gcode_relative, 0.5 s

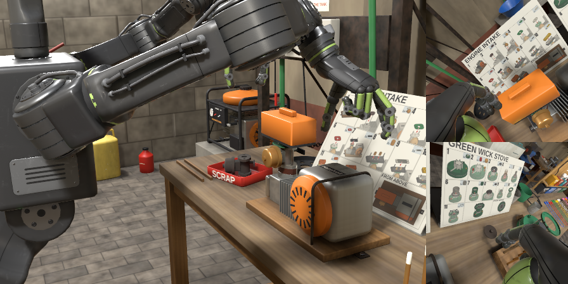R 562 -245 262, 0 0 -100, 60 -80 0, 96, tips 15 -9 124, 23 102 125, 6 103 125, -10 41 66, -21 39 60. L 484 58 322, 2 1 -100, -100 -3 -2, 60, tips 15 -9 125, 24 -84 126, 6 -84 126, -10 -40 65, -22 -39 60. Base. Camera 6 -954 474, 35 90 -26, 93 -37 -4

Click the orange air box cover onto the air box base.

T1 G91 G1 X0.3 Y0.2 Z-0.2
T2 G91 G1 X-22.6 Y10.4 Z8.4 A0.3 B0.0 C0.3 S60.5
T2 M100 (ring) 0.0 0.0 1.0
